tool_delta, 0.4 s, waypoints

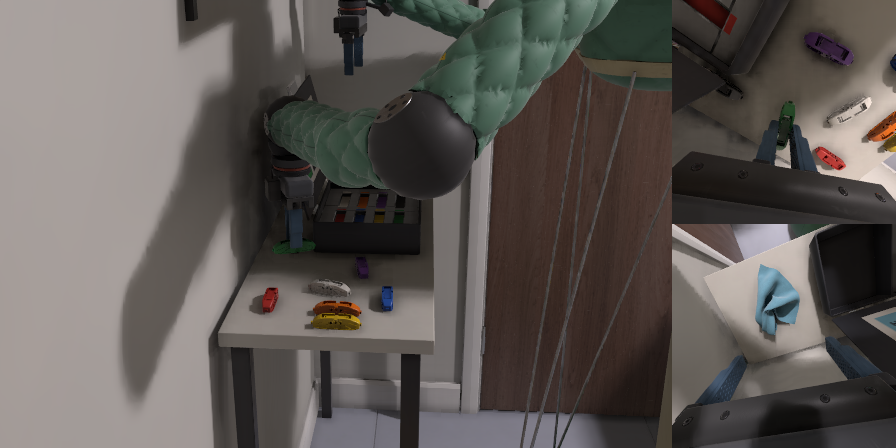R 37 338 1955, 0 100 0, -21 0 -98, 110. L -83 529 1330, -1 100 0, 28 0 -96, 17. Base. Camera 593, -1 35 94, 100 2 0

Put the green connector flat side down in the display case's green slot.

R500500500500500500500 L545492456501500479483
